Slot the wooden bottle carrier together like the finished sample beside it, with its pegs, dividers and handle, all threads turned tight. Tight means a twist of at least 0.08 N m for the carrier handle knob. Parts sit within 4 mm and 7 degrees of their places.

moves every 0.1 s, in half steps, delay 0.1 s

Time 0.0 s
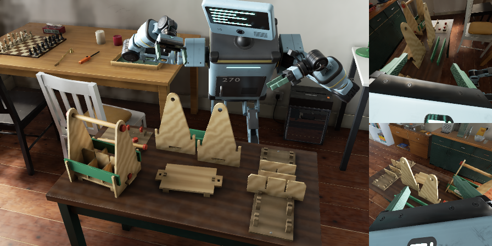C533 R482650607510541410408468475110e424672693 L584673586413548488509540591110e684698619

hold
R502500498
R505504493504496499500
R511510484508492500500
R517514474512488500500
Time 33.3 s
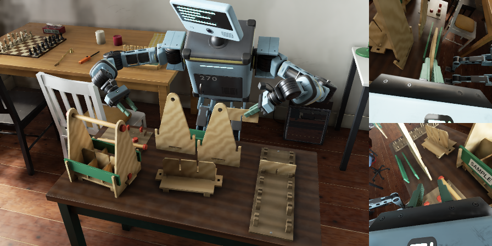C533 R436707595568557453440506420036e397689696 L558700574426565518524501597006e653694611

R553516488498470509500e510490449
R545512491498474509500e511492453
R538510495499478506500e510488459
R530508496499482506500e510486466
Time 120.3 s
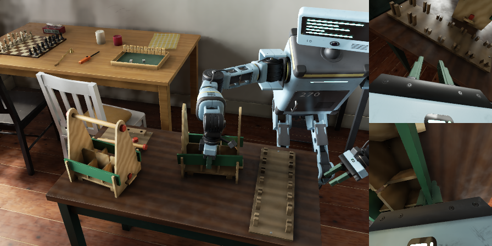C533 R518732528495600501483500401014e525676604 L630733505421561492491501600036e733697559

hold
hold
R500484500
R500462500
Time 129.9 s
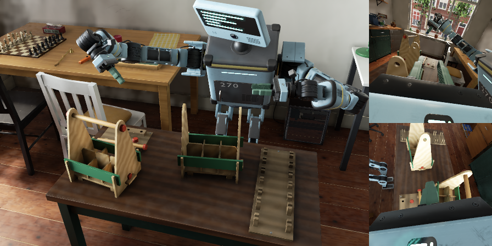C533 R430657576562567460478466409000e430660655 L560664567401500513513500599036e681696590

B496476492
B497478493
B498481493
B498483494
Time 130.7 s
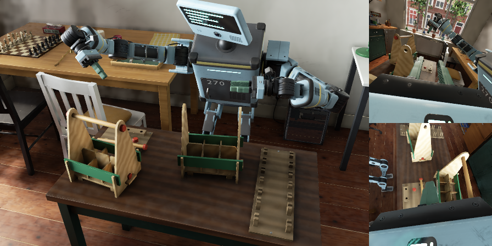C533 R411657588561567458475466409000e412660667 L540664574401500517517500599036e661696592

hold
hold
hold
hold
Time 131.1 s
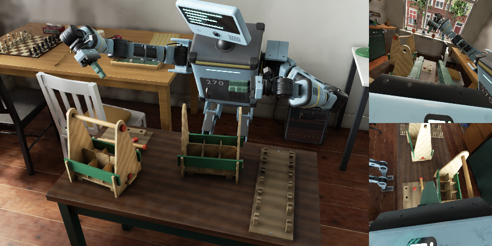C533 R411657589561567458475466409000e411660668 L540664574401500517517500599036e659696593

hold
hold
hold
R500526500500500500529
R500556500
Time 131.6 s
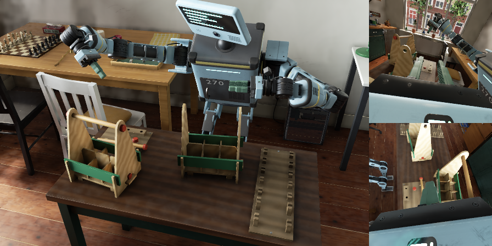C533 R410657588561567458475466409000e411660668 L539664574401500517517500599036e659696593

R498580500
R498592500
R500596502
R500596500
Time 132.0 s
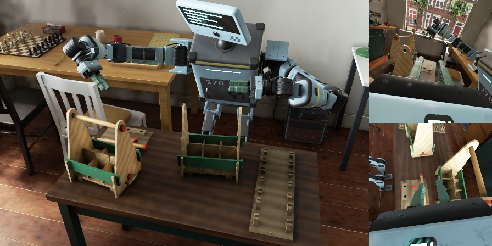C533 R410673588561567458475466409029e408669674 L539664574401500517517500599036e659696593

R500598500
R500598500e491524524
R500598500
R500596500
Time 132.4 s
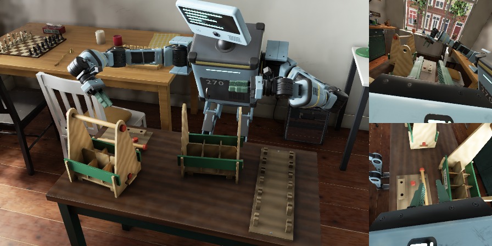C533 R410695588561567458475466409029e406676680 L539664574401500517517500599036e659696593

R500598500
R500598500
R500596500
R500592500
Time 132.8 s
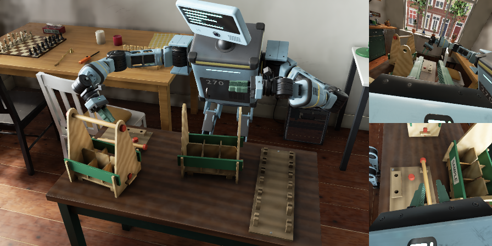C533 R411716587561567457474466410029e405683682 L539664574401500517517500599036e659696593

R500576500
R500556500
R500530500
hold
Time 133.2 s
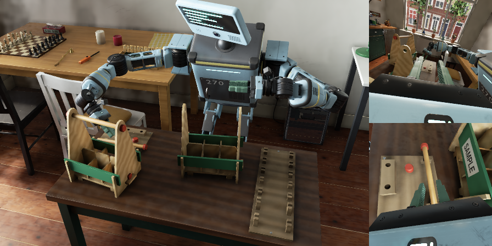C533 R411733587561567457474466410029e406688682 L539664574401500517517500599036e659696593

hold
hold
R514514489
R527528480
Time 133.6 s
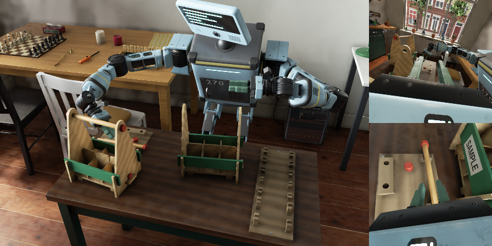C533 R411735587561567457474466410029e406688681 L539664574401500517517500599036e659696593

R529532480e503502483
R522524486e502502487
R513512491e503506493
Re502504498
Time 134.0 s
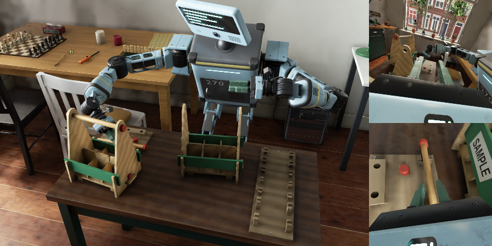C533 R416741583561567458474466410029e406689678 L539664574401500517517500599036e659696592

R500500500
hold
hold
hold
R500500500500500500471 L500500500500500500510
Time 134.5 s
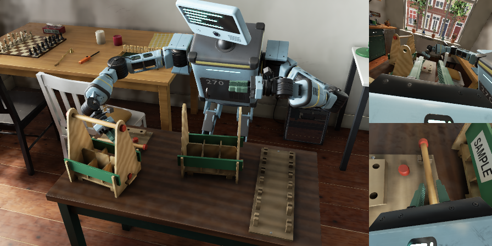C533 R416741583561567457474466410029e406690678 L539664574401500517517500599036e659695593

hold
hold
hold
R500484500
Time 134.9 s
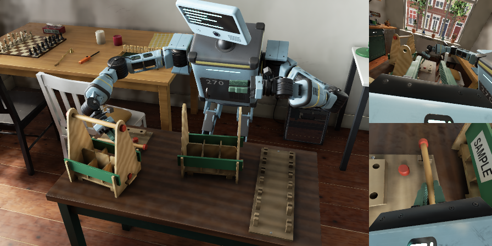C533 R416741583561567457474466410017e406690678 L539664574401500517517500599046e659695593

R502456500 L502498500
R516432499 L504498501
R541422500496498501500
R561422500494496501500
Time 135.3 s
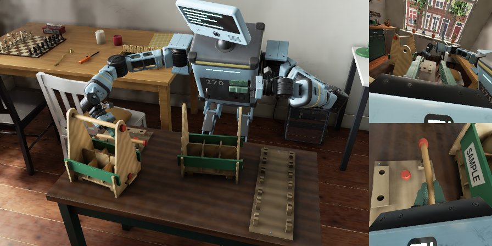C533 R418732583561567457474466410017e406687680 L540664574401500517517500599046e659695593

R573428500494494501500
R579430499492494500500e498480509
R581432498492496500500e499480504
R581432498492496502500e500480498
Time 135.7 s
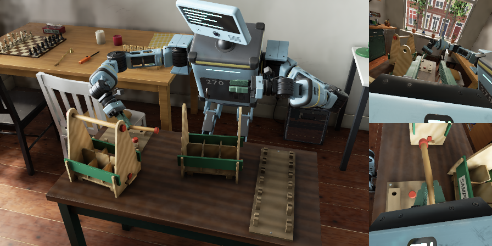C533 R433716583561566456478461411017e405683683 L540664574401500517517500599046e660695593

R584432500492496502500
R582434500492496500500
R581434498492496500500
R583436498494496501500
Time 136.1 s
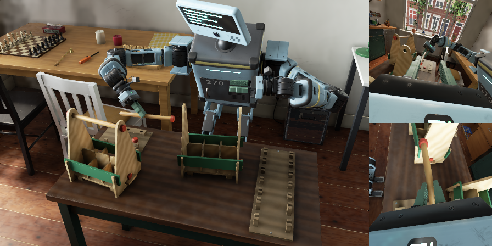C533 R451702582561564454481456412017e405679682 L540664574401500517517500599046e660696593

R584436500494496501500
R586436499492496502500e510468469
R585436498492498500500
R583436498494498499500
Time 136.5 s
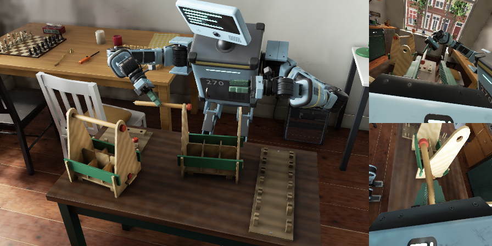C533 R470688582561563453484451414017e407674676 L540664574401500517517500599046e659696593

R584436500494498501500
R584438500492498502500
R584440500492498502500
R577444499494498501500e528454458
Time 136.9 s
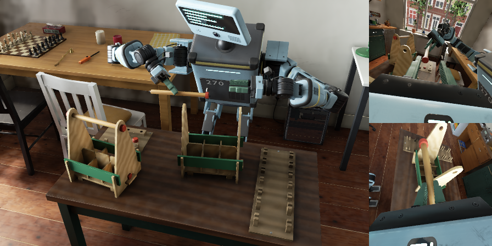C533 R488674581561561450486447417017e410666666 L540664574401500517517500599046e659696593

R563454498496498499500
R538472499496498499500
R515488501
hold
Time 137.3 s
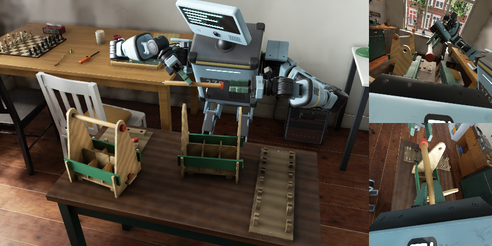C533 R502665581561560449487443419017e415658659 L540664574401500517517500599046e660696593

hold
hold
L482498502500500502500
L464496505
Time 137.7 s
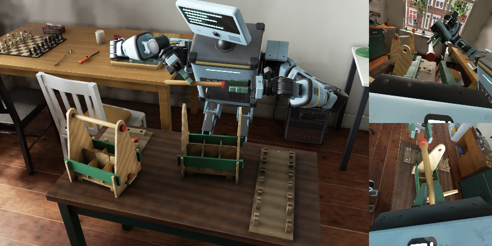C533 R502664581562560448487443419017e416658659 L540664574401500517517500599046e660696593

L462498505
L470500504
L484500503
hold
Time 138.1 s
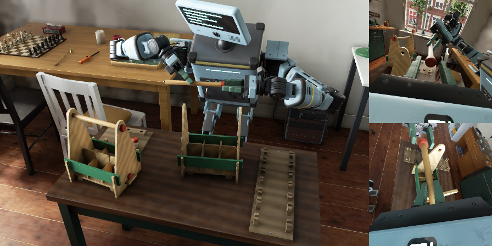C533 R502664581562560448487443419017e415658659 L533663575401499517517500599046e654695589

hold
L500500502500500500460
L500500500500500500460
L500500500500500500462
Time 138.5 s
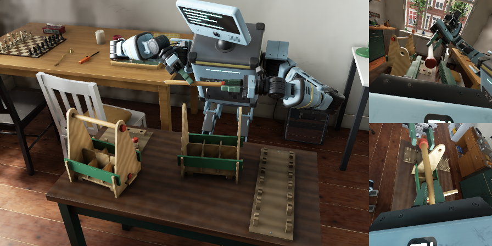C533 R502664581562560448487443419017e415658659 L532663576401499517517500599038e654695589

hold
hold
hold
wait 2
R500500500500500500510
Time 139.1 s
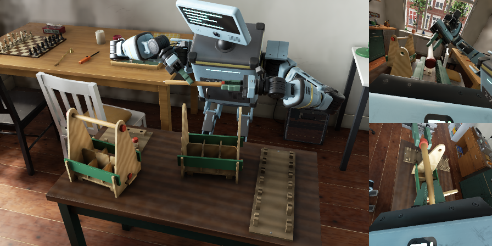C533 R502664581562560448487443419017e415658659 L532663576401499517517500599027e654695589

hold
hold
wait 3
R500500500500500500515
hold
